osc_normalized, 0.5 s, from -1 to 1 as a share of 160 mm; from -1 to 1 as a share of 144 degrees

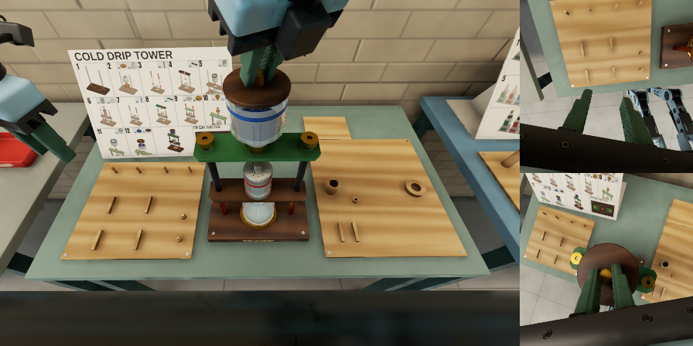R 442 2 409, 35 22 -91, 51 -86 -1, 16. L 416 321 294, 1 0 -100, -33 -94 0, 39. Base. Head 0 55. Camera 177 0 573, 57 0 -82, 0 -100 0

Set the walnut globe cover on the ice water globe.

[0.001, 0.002, -0.051, 0.000, 0.000, 0.000, 1.00, 0.000, 0.000, 0.000, 0.000, 0.000, 0.000, 0.28, 0.000, 0.000, 0.000, 0.000, 0.000]
